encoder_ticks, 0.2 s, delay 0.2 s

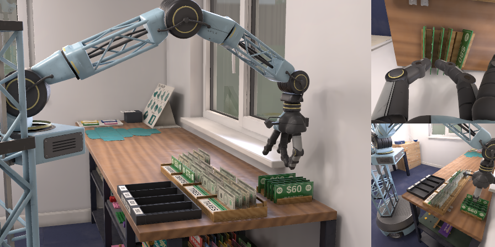R joints 42 60 14 63 -13 59 -84, 762 -497 140, 0 1 -100, 57 82 1, 6, tips 0 -16 176, 30 122 159, 0 13 178, -30 125 157. Torso joints 518. Base. Camera -819 -1223 539, 79 59 -15, 60 -80 0
2530,2727,2202,2770,1901,2717,1098,6,0,-16,176,30,122,159,0,13,178,-30,125,157,518,0,0,2048

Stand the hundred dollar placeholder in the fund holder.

2527,2747,2195,2759,1899,2702,1109,6,0,-16,176,30,125,157,0,13,178,-30,125,157,518,0,0,2048
